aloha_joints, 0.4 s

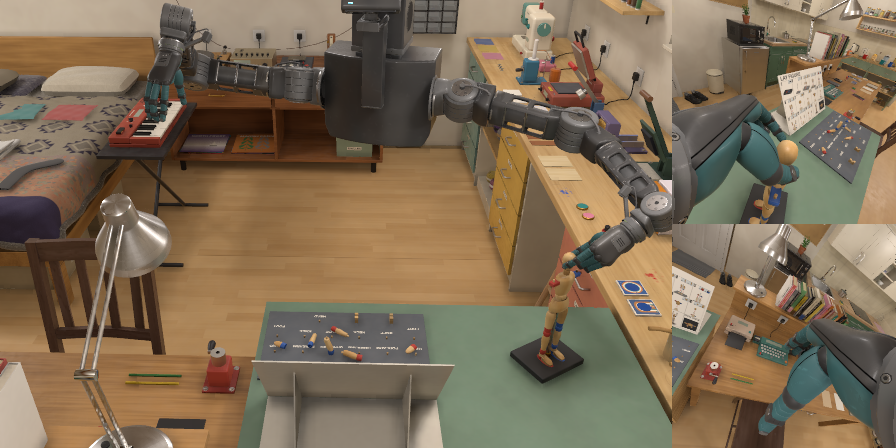R joints 107 79 -67 103 -93 94 -156, 478 -434 610, 0 0 -100, 100 0 0, 96, tips 15 -12 123, 21 106 124, 4 106 125, -13 107 122. L joints 60 82 -70 56 149 -82 -39, 458 581 330, -21 -67 -71, -95 30 -1, 25, tips 15 -19 124, 15 -75 126, 7 -44 70, -11 -41 61. Torso joints 763. Base. Camera 1803 394 1186, -82 -24 -52, -28 96 0
[1.054, 1.433, -1.229, 0.970, 2.592, -1.435, -0.679, 0.26, 0.015, -0.019, 0.124, 0.015, -0.075, 0.126, 0.007, -0.044, 0.070, -0.011, -0.041, 0.061, 1.871, 1.379, -1.171, 1.805, -1.619, 1.644, -2.730, 1.00, 0.015, -0.012, 0.123, 0.021, 0.106, 0.124, 0.004, 0.106, 0.125, -0.013, 0.107, 0.122, 0.763, 0.000, 0.000, 0.000]

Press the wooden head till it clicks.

[1.090, 1.406, -1.214, 0.915, 2.545, -1.489, -0.675, 0.26, 0.015, -0.019, 0.124, 0.015, -0.074, 0.126, 0.006, -0.044, 0.074, -0.010, -0.040, 0.066, 1.871, 1.379, -1.171, 1.805, -1.619, 1.644, -2.730, 1.00, 0.015, -0.012, 0.123, 0.021, 0.106, 0.124, 0.004, 0.106, 0.125, -0.013, 0.107, 0.122, 0.763, 0.000, 0.000, 0.000]
